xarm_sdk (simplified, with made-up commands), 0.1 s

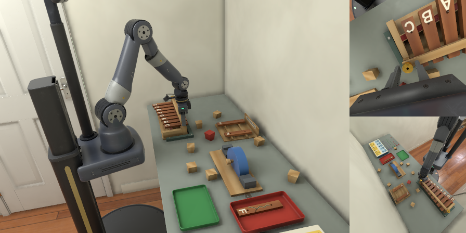R 434 77 88, -1 0 -100, 33 94 -1, 40. Base. Camera -17 -1040 737, 30 84 -45, 92 -38 -9
arm.set_servo_cartesian([434.0, 77.3, 88.1, -179.7, -0.3, 160.6])
arm.set_gripper_position(312)
base.move(0.0, 0.0, 0.0)

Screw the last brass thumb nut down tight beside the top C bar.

arm.set_servo_cartesian([434.5, 77.9, 87.6, -179.6, -0.4, 176.6])
arm.set_gripper_position(150)
base.move(-0.1, 0.1, 0.0)
